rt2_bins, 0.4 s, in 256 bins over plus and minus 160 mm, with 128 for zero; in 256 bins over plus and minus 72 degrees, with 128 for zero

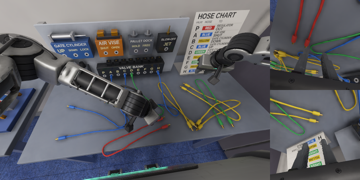R 449 -380 178, 47 -17 -87, 34 94 0, 30. L 309 -117 76, 22 -45 -87, 90 43 0, 30. Base. Head -7 52. Camera 115 -9 513, 61 -7 -79, -12 -99 0

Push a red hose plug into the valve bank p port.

0 128 128 128 128 128 128 185 116 118 126 128 129 121 184 128 128 128 128 128
